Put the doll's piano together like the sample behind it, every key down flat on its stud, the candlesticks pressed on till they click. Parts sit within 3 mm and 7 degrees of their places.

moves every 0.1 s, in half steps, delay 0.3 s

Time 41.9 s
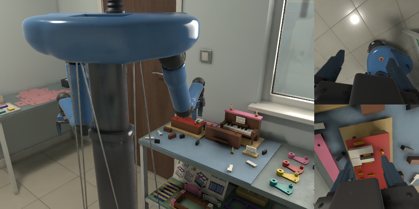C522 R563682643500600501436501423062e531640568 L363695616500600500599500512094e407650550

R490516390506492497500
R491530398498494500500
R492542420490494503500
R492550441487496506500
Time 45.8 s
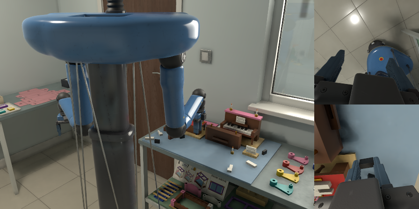C522 R559686614503600506442506419031e522649545 L363695616500600500599500512094e407650550

R502506593487506508500
R501514570491504505500
R500514548494504503500
R501514526
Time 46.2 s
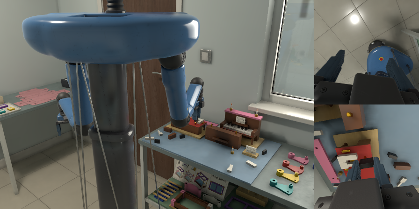C522 R560679637502600504437504422031e529641567 L363695616500600500599500512094e407650550

R502512512
R500510502
hold
R500502500
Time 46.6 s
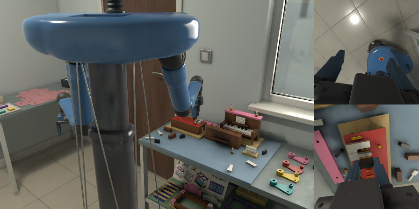C522 R560683647500600499435499424031e531637574 L363695616500600500599500512094e407650550

hold
hold
hold
hold
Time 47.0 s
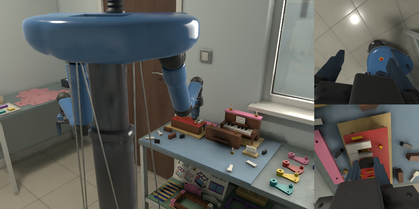C522 R560684647500600500435500424031e531637574 L363695616500600500599500512094e407650550

R498502500
R496504501
R498508498
R500512498
R502514500
R502512500
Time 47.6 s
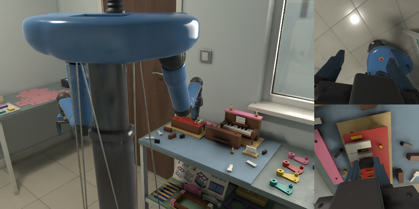C522 R559685647500600500435500424031e531637574 L363695616500600500599500512094e407650550

R502510500
R500508500
hold
hold
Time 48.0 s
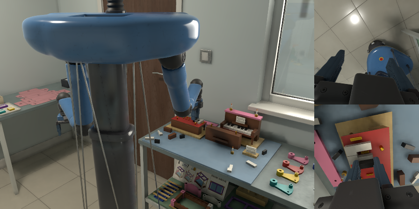C522 R560687647500600500435500424031e531637573 L363695616500600500599500512094e407650550

R500502500500500500510
R500502500500500500507
hold
hold
R500496498
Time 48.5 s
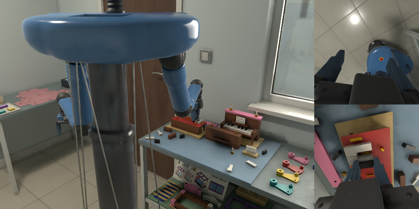C522 R560688647500600500435500424032e531637573 L363695616500600500599500512094e407650550

R497482496
R491468495
R472470486500504500500
R448480471502508500500
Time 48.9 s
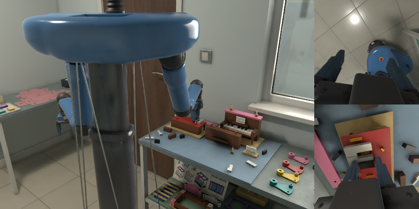C522 R560687647500600500435500424038e531637573 L363695616500600500599500512094e407650550

R417490454506512499500
R393498441510514499526
R386514434508514499500
R391528436500514502500
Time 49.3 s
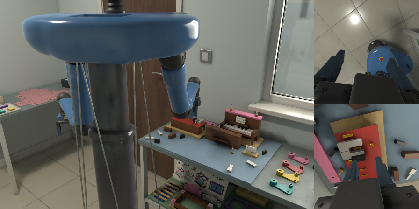C522 R551682643500600501432501426038e525642566 L363695616500600500599500512094e407650550

R412542447492512503500
R439552464488510504500
R467556482
R489550493
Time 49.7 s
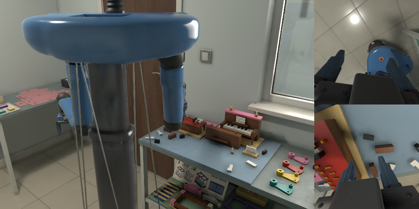C522 R527686629501600504425504434064e516648549 L363695615500600500599500512094e407650550

R497538496
R500524498
R500510500
hold
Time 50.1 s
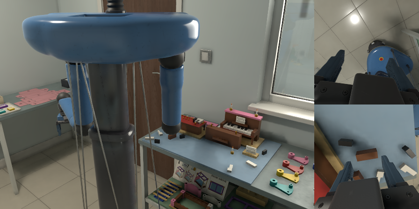C522 R521697626500600500423500436064e515649546 L363695616500600500599500512094e407650550

hold
hold
R500500500
R500502500
R500508500
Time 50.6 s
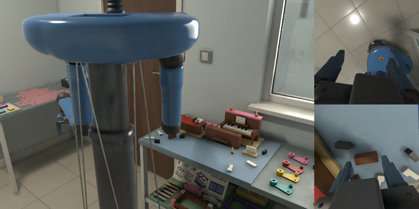C522 R521699626500600500423500436064e515649546 L363695616500600500599500512094e407650550

R502514500
R502522500
R500524500
R500518500
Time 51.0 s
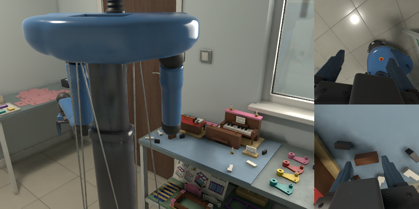C522 R521701626500600500423500436064e515649546 L363695616500600500599500512094e407650550

R500510500
hold
hold
R500498500500500500484
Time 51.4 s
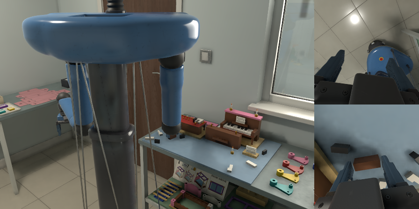C522 R522705626500600500423500436064e515649546 L363695616500600500599500512094e407650550

R500500500
hold
hold
hold
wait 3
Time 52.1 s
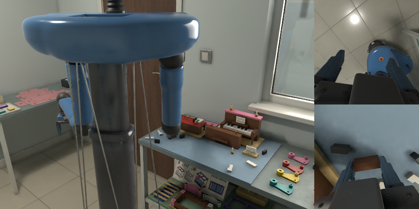C522 R521705626500600500423500436055e515649546 L363695616500600500599500512094e407650550

R510482497
R521462493500498500500
R541436489500496500500
R561416486502494498500
R586410493511492494500
R605416502521492493500
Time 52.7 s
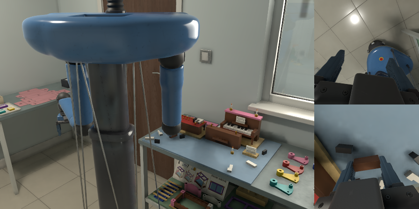C522 R525700625500600500424500436055e516649545 L363695616500600500599500512094e407650550

R617428519519490491500
R620442537511490491500
R608472550497490494500
R590500559486490500500
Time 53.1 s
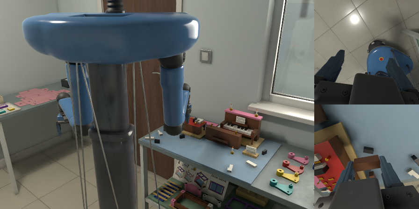C522 R545681624503599511427510432055e520648547 L363695616500600500599500512094e407650550

R566518556480490505500
R544526547483492508500
R527528533489496506500
R515526518
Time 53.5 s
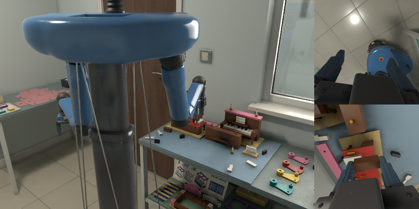C522 R567677635503600507433508426055e532641565 L363695616500600500599500512094e407650550

R505518507
R500510502
R500506500
hold
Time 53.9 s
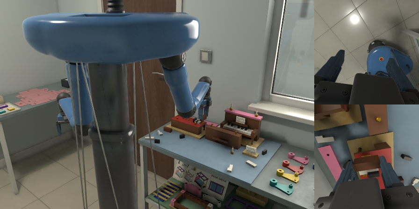C522 R572683641500600500435500424055e536637571 L363695616500600500599500512094e407650550

R500502500
hold
R498500498
hold
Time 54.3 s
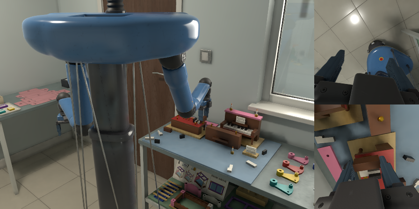C522 R572684641500600500435500424055e536637571 L363695616500600500599500512094e407650550

hold
hold
R502500500
R502504500
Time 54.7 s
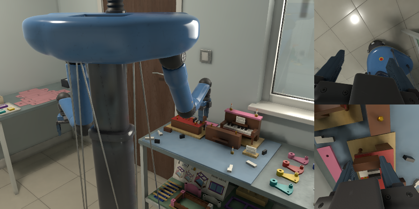C522 R572684641500600500435500424055e535637571 L363695616500600500599500512094e407650550

R502508500
R500512500
R498512500
R498512500
R500510500
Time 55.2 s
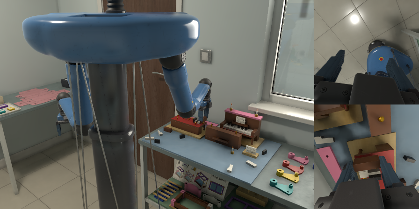C522 R572685641500600500435500424055e535637571 L363695616500600500599500512094e407650550

R500508500
hold
hold
R500500500500500500510
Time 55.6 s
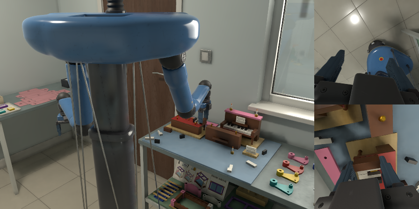C522 R572688641500600500435500424055e535638571 L363695616500600500599500512094e407650550

R500500500500500500507
hold
hold
hold
hold
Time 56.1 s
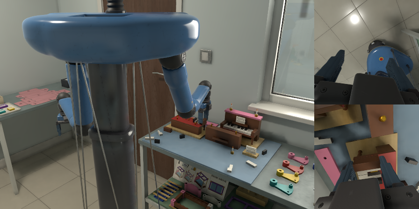C522 R572688641500600500435500424061e535638571 L363695616500600500599500512094e407650550

R500490498
R500474498
R503464490502498500500
R507460475
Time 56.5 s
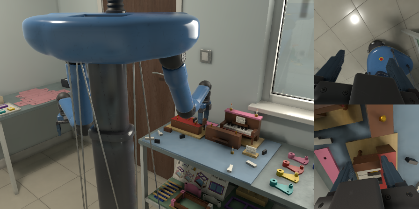C522 R572688641500600500435500424062e535638571 L363695616500600500599500512094e407650550

R510470454504496497500
R514484438507494495500
R519496417509494493503
R525500396509492491500
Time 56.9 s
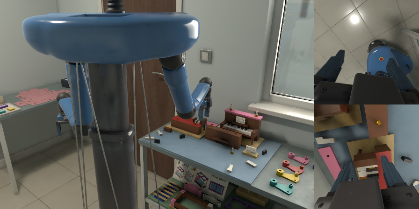C522 R573680636501600502437502423062e535640566 L363695616500600500599500512094e407650550

R527504381507490491500
R528506375503490492500
R527512371497490494500
R527522369494488499500
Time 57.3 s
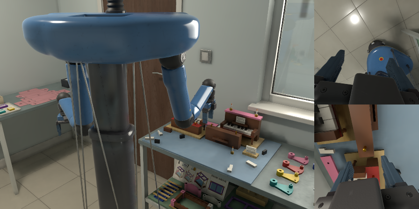C522 R577679617506599509441511420065e528647548 L363695616500600500599500512094e407650550

R527530367490488501500
R527534367488490504500
R527534367489490506500
R525534370491490509500
